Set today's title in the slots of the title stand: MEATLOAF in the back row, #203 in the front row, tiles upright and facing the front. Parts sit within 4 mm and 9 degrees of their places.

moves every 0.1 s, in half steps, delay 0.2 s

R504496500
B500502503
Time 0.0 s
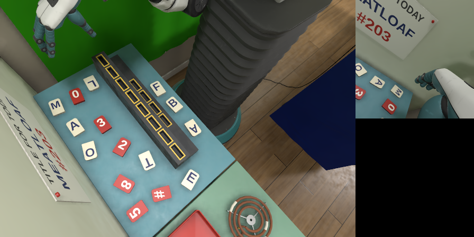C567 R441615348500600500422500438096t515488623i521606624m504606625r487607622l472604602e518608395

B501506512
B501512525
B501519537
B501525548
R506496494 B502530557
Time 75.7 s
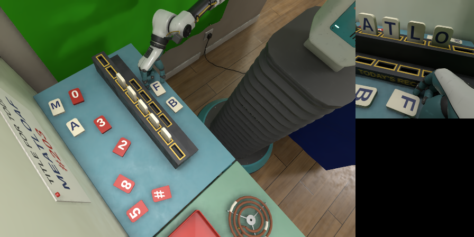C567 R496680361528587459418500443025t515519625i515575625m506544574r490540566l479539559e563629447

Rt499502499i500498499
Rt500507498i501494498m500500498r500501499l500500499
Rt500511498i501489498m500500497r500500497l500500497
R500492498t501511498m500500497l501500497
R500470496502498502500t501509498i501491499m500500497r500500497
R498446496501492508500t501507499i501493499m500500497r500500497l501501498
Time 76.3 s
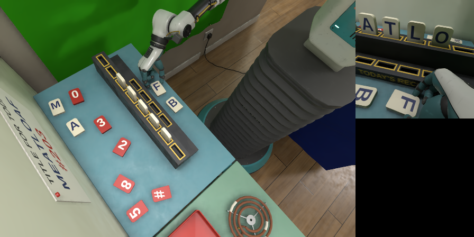C567 R496680361528587459418500443021t515522624i515573625m506544572r490540564l479539558e563629447

R488426493504474522500t500504499i500495499m500500497l500500498
R479420490507456537500m500500497r500501497l500500498
R471424490509446545500l500501499
R470438496509446545500i501496499l500501499
R470450500509448545500
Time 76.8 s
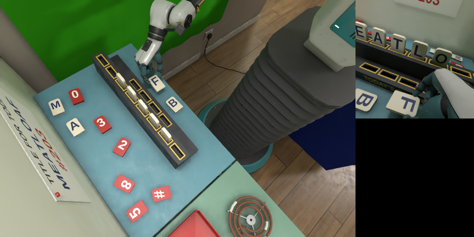C567 R493667361522591466429491430022t515521624i515572625m506544568r490540560l479539554e556620451

R470454502507450545500t501507499i501495499r500501500
R470460504505452542500t501508499i501493499m500500499r500501499
R469464506503456542500t501509499i501492499m500501498l500501499
R467468508503458542500t501509499i501491499m500501498r500501498l500501498
R467470508501458542500t501510498i501489498m500501498
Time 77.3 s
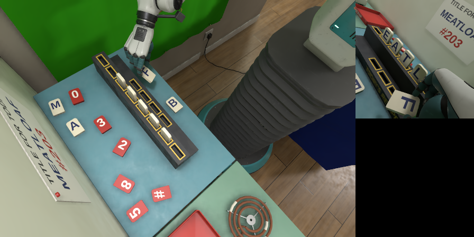C567 R484655361498597477473477407021t515522624i515573625m506544566r490542559l478540554e547611451

R465470507499460542500t501511498m500500498r500501498
R465474509499462542500t501510498i501490498
R465476511499464542500t500508499i501492499l500500499
R463478511497466542500t500510498i501490498
R463480513495468542500t500508498i501491498
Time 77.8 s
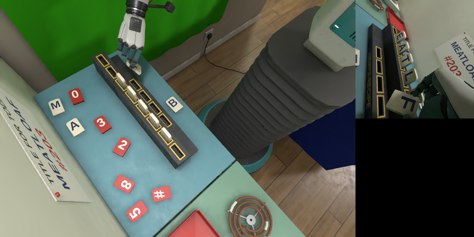C567 R474649363472592472515476404021t516522624i515572625m506545563r490543556l478541552e543606450

R461482515493470544500t501505499i501495499l501500500
R461486517493472544500m500500502r500500501l501500501
R458490519493474544500i501496500r500499502l501499502
R458496521493476544500t500505499m500499503r500499502
R458502523493480542500r500499502l500500502
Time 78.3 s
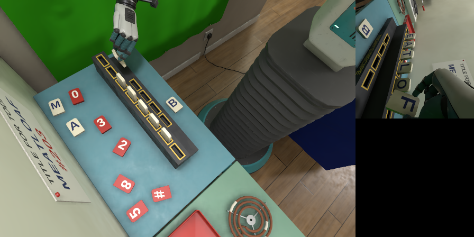C567 R464644366452578460545482412022t516521624i515572625m506545563r490543556l478541551e541604448

R460510521493486538500
R465516517494490532500
R473518510496494522500
R484518503499496512500
R494512498
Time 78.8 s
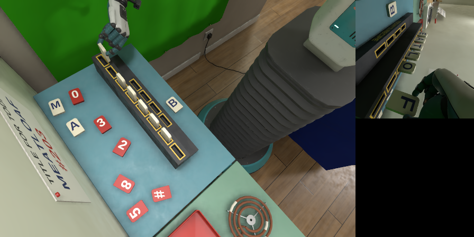C567 R452645372436554445564497423022t516522624i516573626m506544566r490542559l478541554e540608444

hold
hold
hold
hold
hold
R504496500
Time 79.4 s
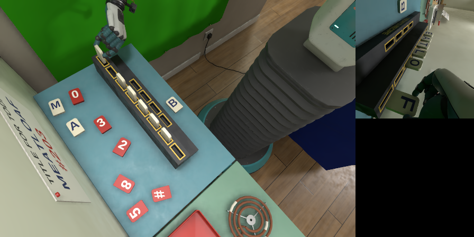C567 R450648372434550444565500424022t516522624i516573626m506544566r490542559l478541554e539611441

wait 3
R502498502494494504500
R500500504487488507500
R502502504490490505500
R502502500
R504506500
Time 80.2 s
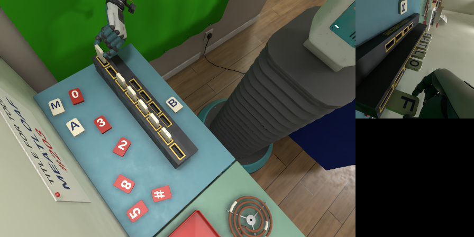C567 R450648372435547439568498427022t516522624i516573626m506544566r490542559l478541554e538611439

R504510498
R504514500
R502514498
R502510498
R502504500
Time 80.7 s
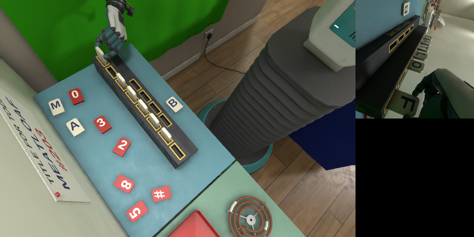C567 R450651372436545437569498428022t516522624i516573626m506544566r490542559l478541554e538613437

R504500500
hold
hold
hold
Rt501502500i500497500
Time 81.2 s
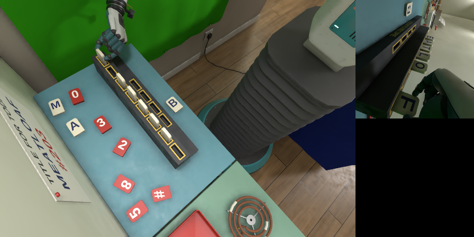C567 R449653372436545437569498428022t516522624i516573626m506544566r490542559l478541554e538614436

Rt499500500i500499500
Rt500498500i500502500
Rt500496500i500504500
Rt500496500i500505500
Ri500503500
Rt500498500m500500504r500500502l500500502
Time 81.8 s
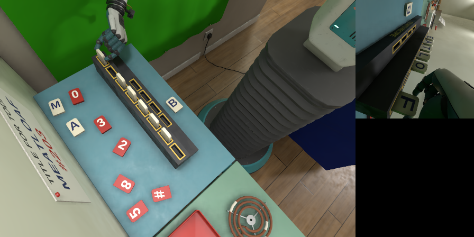C567 R449653372436545437569498428026t515519624i515576626m506544566r490542559l478541554e538614436

Rm500500506l500500503
R510490505m500500506l500500502
R521482512500498500500r500500502l500500502
R542472497500492498500m500500502
R567464459498480494500r500500502
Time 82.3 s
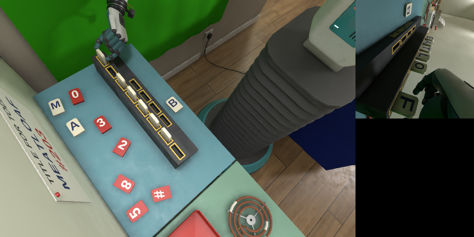C567 R450653372436545437569498428030t515516624i515578626m506544572r490542561l478541556e538613437

R588462424499470492500m500500501r500500502l500499501
R593464409501466490500
R595468407505464490500r500500502
R595470409507466488500r500499501l501500501
R595472411511468489500r500499501
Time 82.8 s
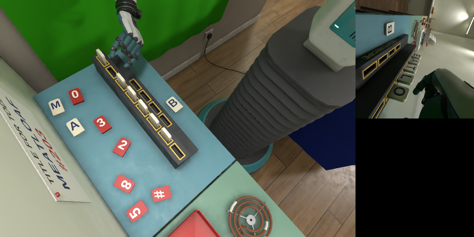C567 R469645359453548426582493443030t515516624i515578626m506543574r490541564l478540558e541612442

R595472409515472489500r500499501l501499501
R590468402519480487500
R582466398525492486500
R564466397527506482500
R544468397528524476500
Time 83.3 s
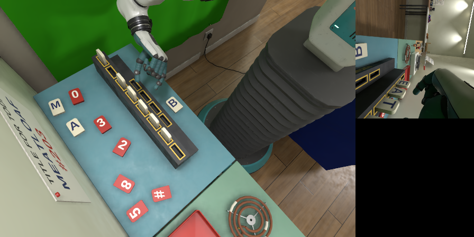C567 R492639336476561425592490462030t515516624i515578626m506544574r490540566l479539559e541622430

R523472407526538470500
R508478422522542468500
R500486442516538471500
R497492458510530479500
R500494476505520486500
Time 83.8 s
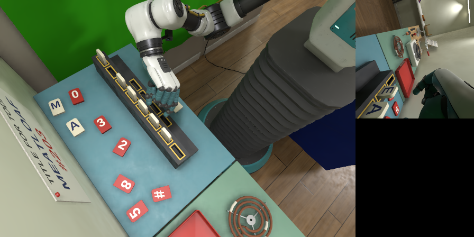C567 R499634313477581446577480439030t515516624i515578626m506544574r490540566l479539559e544634399

R501496490
hold
hold
hold
B501497500
B503489499
